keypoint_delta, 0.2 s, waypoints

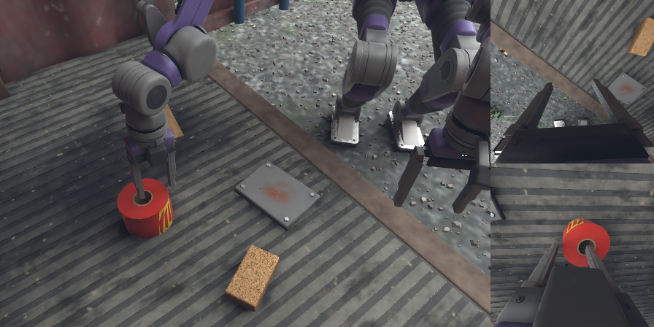R -182 599 479, -7 100 -4, -84 -9 -53, 55. L 290 479 352, 0 100 0, -99 0 14, 80. Camera 691, 0 74 67, 100 0 0

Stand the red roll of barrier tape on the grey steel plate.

R500520500 L500500500
